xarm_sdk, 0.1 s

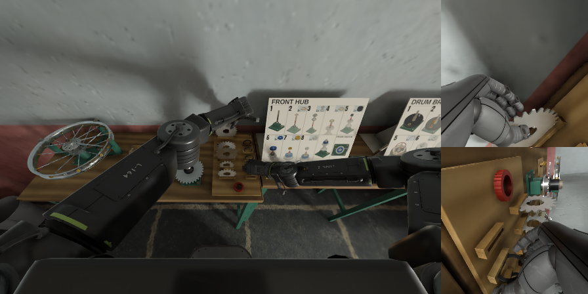R 475 -142 882, 67 0 -74, 1 100 0, 36, tips 13 6 105, 13 73 106, 6 37 63, -8 34 55, -18 33 50. L 673 -56 958, 0 21 -98, -100 0 0, 18, tips 13 -24 104, 20 -55 105, 5 -55 105, -9 -34 55, -18 -33 50. Base. Head 0 52. Camera 130 -2 1476, 61 0 -79, 0 -100 0
right.set_servo_cartesian([474.9, -141.5, 882.3, 179.9, 42.2, 179.6])
right.set_gripper_position(384)
right.move_thumb(12.7, 5.8, 104.9)
right.move_index(13.0, 72.8, 105.7)
right.move_middle(5.5, 36.8, 62.7)
right.move_ring(-7.9, 34.1, 55.5)
right.move_little(-18.2, 33.0, 49.9)
left.set_servo_cartesian([673.2, -55.7, 957.9, 179.9, 11.9, -90.2])
left.set_gripper_position(193)
left.move_thumb(12.9, -23.9, 104.3)
left.move_index(20.2, -54.8, 105.2)
left.move_middle(5.4, -54.8, 105.1)
left.move_ring(-8.6, -34.1, 55.2)
left.move_little(-17.6, -33.2, 49.7)
base.move(0.0, 0.0, 0.0)
head.move(0.1, 51.9)

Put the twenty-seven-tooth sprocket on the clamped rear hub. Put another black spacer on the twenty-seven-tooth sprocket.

right.set_servo_cartesian([475.9, -141.5, 882.5, 179.8, 42.3, 179.6])
right.set_gripper_position(342)
right.move_thumb(12.7, 8.8, 104.9)
right.move_index(13.0, 69.8, 105.7)
right.move_middle(5.5, 36.8, 62.8)
right.move_ring(-8.0, 34.3, 55.7)
right.move_little(-18.1, 33.1, 49.6)
left.set_servo_cartesian([673.7, -53.6, 958.7, 180.3, 11.9, -90.1])
left.set_gripper_position(107)
left.move_thumb(12.9, -27.9, 104.3)
left.move_index(20.2, -49.8, 105.2)
left.move_middle(5.4, -49.8, 105.1)
left.move_ring(-8.7, -34.2, 54.3)
left.move_little(-17.3, -33.2, 49.8)
base.move(0.0, -0.2, 0.0)
